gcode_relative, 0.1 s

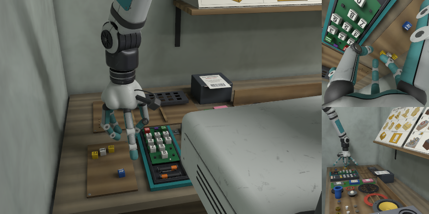R 514 247 882, 3 2 -100, 28 96 3, 26, tips 0 -21 147, 112 -36 129, 12 17 146, -12 17 147, -113 -36 129. Base. Camera -133 320 1289, 86 -23 -46, -25 -97 0

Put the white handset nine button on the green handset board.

G91 G1 X-0.5 Y7.9 Z-0.5 A-0.3 B0.1 C-8.7 S25.7
